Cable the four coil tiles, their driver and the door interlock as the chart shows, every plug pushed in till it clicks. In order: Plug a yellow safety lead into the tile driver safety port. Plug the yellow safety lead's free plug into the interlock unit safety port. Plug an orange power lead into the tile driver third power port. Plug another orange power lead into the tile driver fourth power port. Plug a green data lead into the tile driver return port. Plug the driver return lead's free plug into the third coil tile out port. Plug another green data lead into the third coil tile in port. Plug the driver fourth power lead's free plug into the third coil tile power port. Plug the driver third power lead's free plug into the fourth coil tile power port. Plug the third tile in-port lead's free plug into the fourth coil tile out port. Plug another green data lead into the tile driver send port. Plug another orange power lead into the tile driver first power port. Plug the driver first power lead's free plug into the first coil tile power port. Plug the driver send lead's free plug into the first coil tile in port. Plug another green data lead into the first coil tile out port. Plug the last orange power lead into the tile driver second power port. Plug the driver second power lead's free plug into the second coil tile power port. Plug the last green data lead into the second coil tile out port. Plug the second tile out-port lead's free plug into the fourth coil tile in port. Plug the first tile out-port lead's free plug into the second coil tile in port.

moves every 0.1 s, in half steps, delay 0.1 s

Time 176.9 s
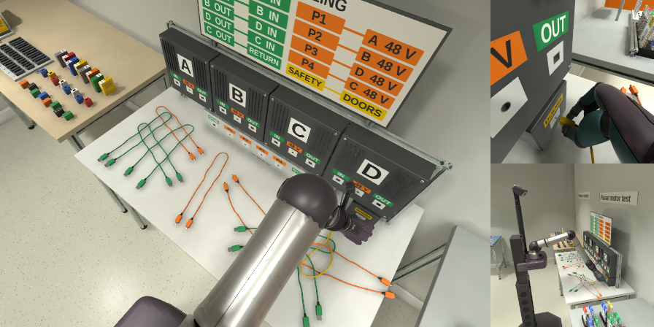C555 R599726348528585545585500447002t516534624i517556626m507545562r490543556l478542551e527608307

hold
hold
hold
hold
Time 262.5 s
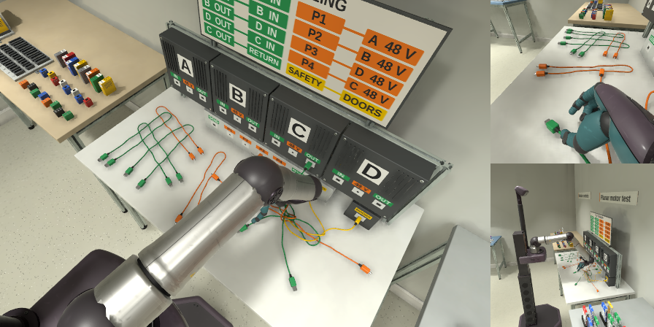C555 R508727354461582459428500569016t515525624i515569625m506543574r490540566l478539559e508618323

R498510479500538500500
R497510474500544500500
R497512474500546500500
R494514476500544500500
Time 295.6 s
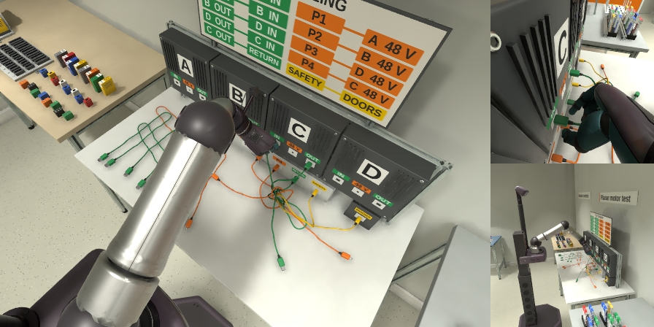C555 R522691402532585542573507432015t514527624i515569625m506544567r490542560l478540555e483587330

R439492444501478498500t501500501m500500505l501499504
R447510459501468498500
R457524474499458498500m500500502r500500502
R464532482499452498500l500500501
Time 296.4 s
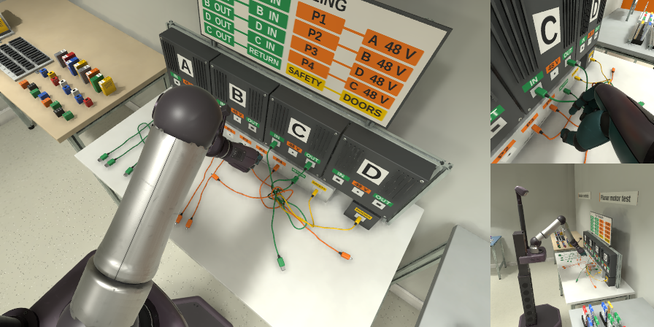C555 R507695393515584552594504465015t515527625i515568625m507543574r490540566l479539560e479579326

R469540492502448501500
R469538492502448501500
R469538492502450501500
R471538492502450499500
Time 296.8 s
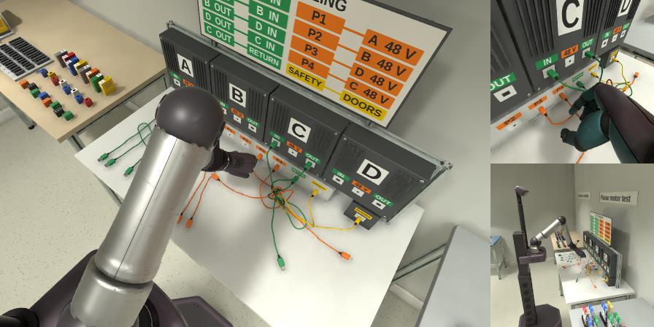C555 R502702392501584554600504492015t515527625i515568625m507543574r490540566l479539560e482580325

R471538494502448499500
R471540494502448499500
R470538496502448499500
R471540494502448499500
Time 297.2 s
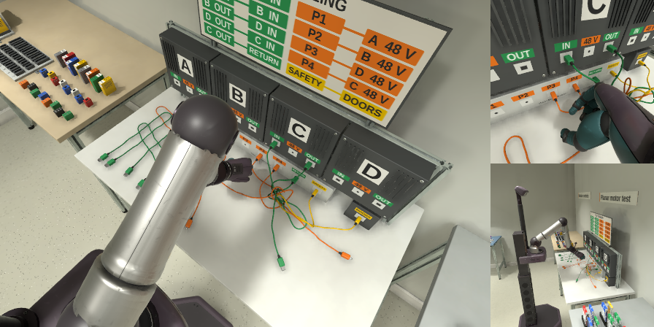C555 R496708392486584553598503520015t515527625i515568625m507543574r490540566l479539560e488585325

R470538496504448499500
R470538496504448499500
R472538496504450499500
R471538498504450499500
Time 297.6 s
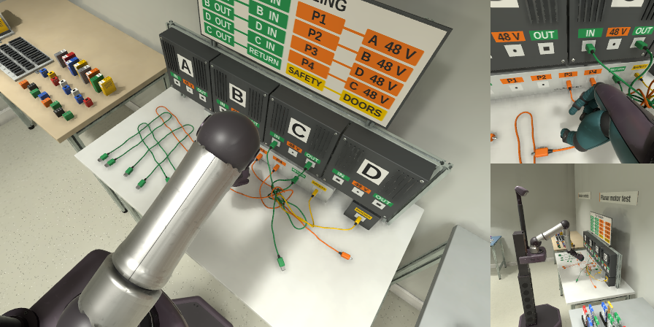C555 R491714391473583549588502547015t515527625i515568625m507543574r490540566l479539560e498592322

R466544501504448501500
R464550503504450501500
R467550508502462501500
R473544509502476501500
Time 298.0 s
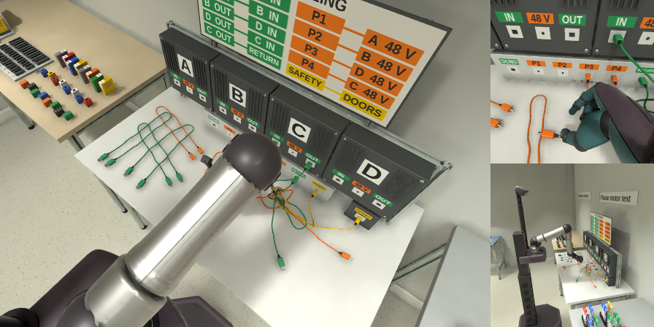C555 R485722391460582541572501569015t515527625i515568625m507543574r490540566l479539560e506602319

R483528508
R491514504
hold
hold
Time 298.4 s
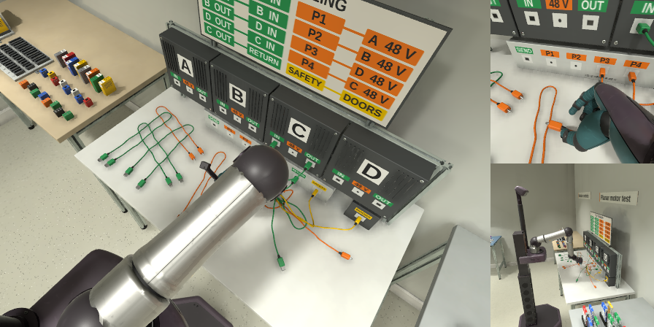C555 R483726392457582538567501574015t515527625i515568625m507543574r490540566l479539560e507606319

hold
R489520509501498498500
R480540519
R472554526
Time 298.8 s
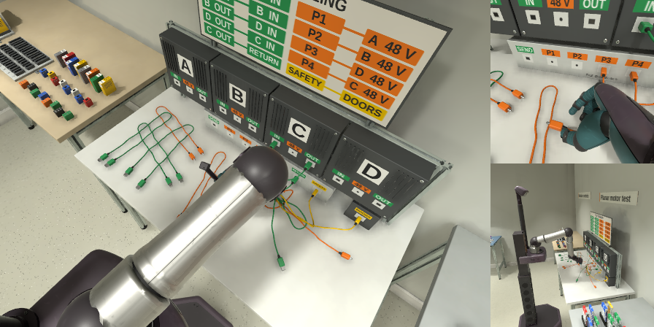C555 R481729394457582538567500575015t515527625i515568625m507543574r490540566l479539560e507608321

R472552526
R479536517
hold
hold
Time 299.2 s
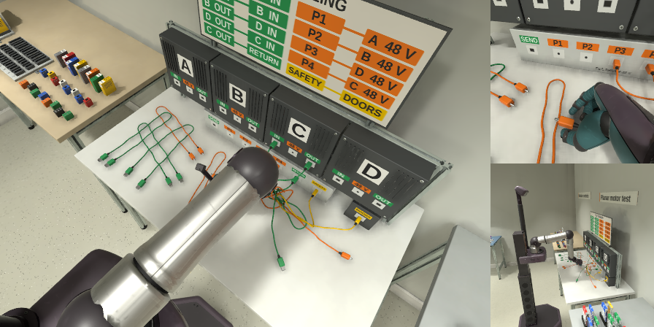C555 R478736397457582538566500575014t516527625i515568625m507543574r490540566l479539560e504615326

hold
Rt499499500
hold
Rt499505500i500497501
hold
Ri500496500
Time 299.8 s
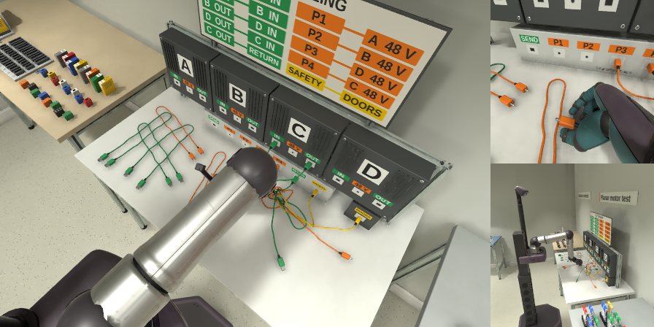C555 R478736397457582538566500575013t516528625i515567626m507543574r490540566l479539560e504615326

Rt499505500i500494500
R499502498500498500500t499505500i500494500
Rt498505500i500494500
Rt499506500i501493500
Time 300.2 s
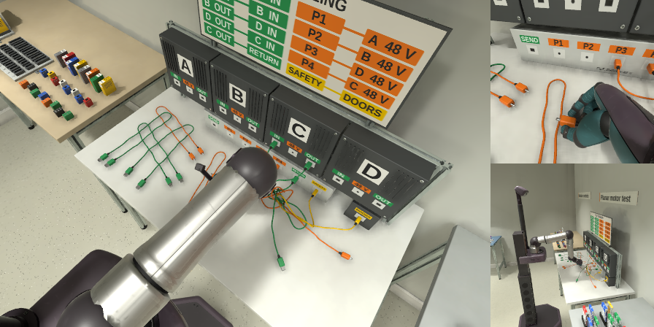C555 R478736398457582538566500575005t516533625i515562626m507544574r490540566l479539560e504615326

Rt499504499i501495499
Rt500512496i502488496m500500498r500500498l500500498
Rt500519492i503482492m500500497r500500497l501500497
Rt500522491i503480491m500500497
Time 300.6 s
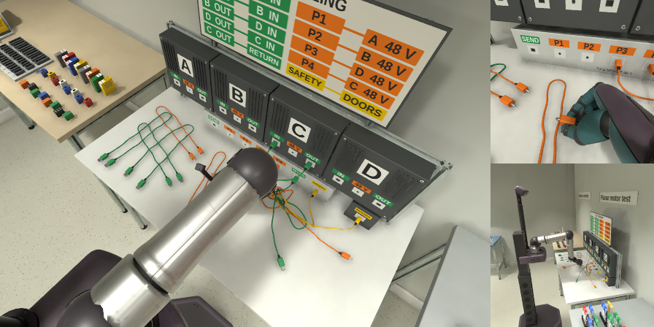C555 R478736397457582538566500575002t517534625i516559626m507544573r490540565l479539559e504615326

Ri503480492m500500497r500500497l501501497
Rm500500497r500500497
Rm500500497l500500498
Rm500500497r500500497l500500498
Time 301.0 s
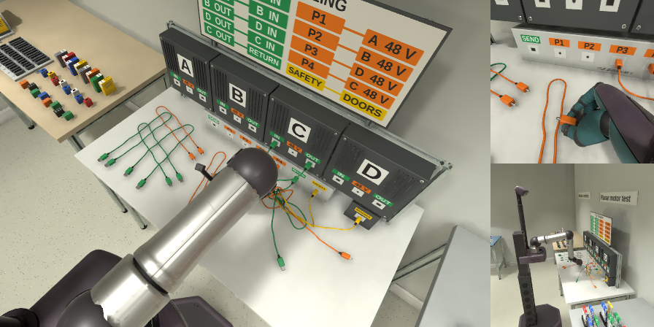C555 R478736397457582537566500575002t517535625i516559625m507544569r490540561l479540555e504615326

hold
Rm500500497r500501497l500501498
R501496498
R501474498m500500497l500501498
R501446496500502500500r499501499
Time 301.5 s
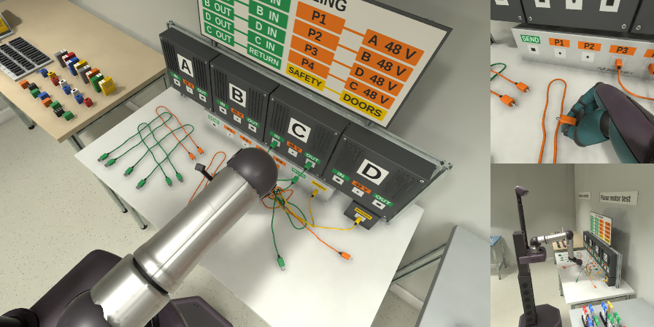C555 R478735397457582537566500575002t516535624i516559625m507544565r491541557l479541552e504615326

R505412495502504501500t501516495i502486495m500501498r499501499l500501499
R510392492502508501500t501510497i502491497l500501499
R519392491500516500500t501511497r500501499
R526404488500522500500
